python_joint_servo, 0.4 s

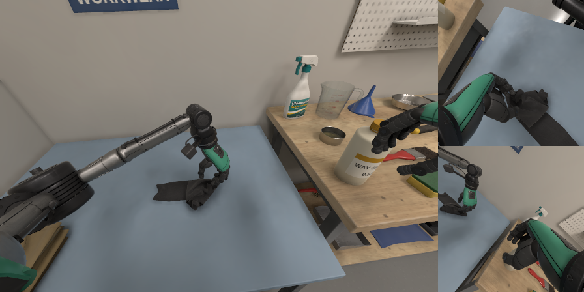R joints 67 96 -40 137 98 -51 12, 411 -213 1112, 21 15 -97, 79 55 26, 30, tips 15 24 124, 21 69 125, 4 69 125, -13 70 122, -28 72 109. L joints 62 40 -55 98 73 -93 -39, 472 153 888, -2 41 -91, -3 91 41, 28, tips 15 -25 125, 21 -68 126, 4 -69 126, -13 -69 121, -27 -71 109. Torso joints 253. Base. Head 14 33. Camera 137 22 1316, 75 20 -63, 24 -97 -3
right.servo_j([1.177, 1.669, -0.701, 2.384, 1.710, -0.884, 0.203])
right.gripper.move(0.030)
right.move_thumb(0.015, 0.024, 0.124)
right.move_index(0.021, 0.069, 0.125)
right.move_middle(0.004, 0.069, 0.125)
right.move_ring(-0.013, 0.070, 0.122)
right.move_little(-0.028, 0.072, 0.109)
left.servo_j([1.076, 0.690, -0.968, 1.713, 1.276, -1.628, -0.682])
left.gripper.move(0.028)
left.move_thumb(0.015, -0.025, 0.125)
left.move_index(0.021, -0.068, 0.126)
left.move_middle(0.004, -0.069, 0.126)
left.move_ring(-0.013, -0.069, 0.121)
left.move_little(-0.027, -0.071, 0.109)
torso.move(0.253)
base.move(0.000, 0.000, 0.000)
head.move(0.244, 0.574)

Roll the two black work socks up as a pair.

right.servo_j([1.177, 1.668, -0.700, 2.384, 1.709, -0.885, 0.204])
right.move_middle(0.004, 0.070, 0.125)
right.move_little(-0.027, 0.073, 0.109)
left.servo_j([0.991, 0.875, -0.868, 1.778, 1.414, -1.515, -0.730])
left.move_middle(0.004, -0.069, 0.125)
